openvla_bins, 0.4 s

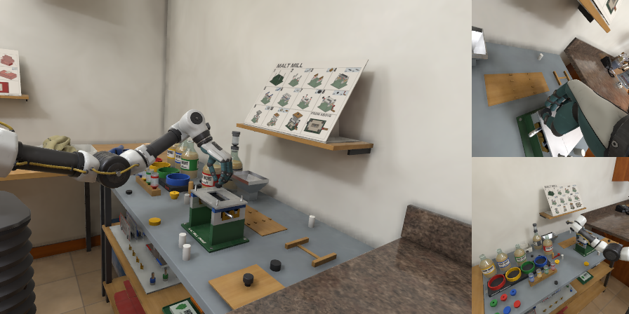R -56 79 1041, -7 97 22, 97 11 -20, 14, tips 16 31 121, 21 62 128, 4 59 126, -13 58 121, -28 59 109. Base. Camera 471, 8 -97 -22

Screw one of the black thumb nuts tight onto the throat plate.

129 125 127 128 128 129 8 128 133 129 128 125 127 128 127 128 128 131 128 129 131 128 128 128 128
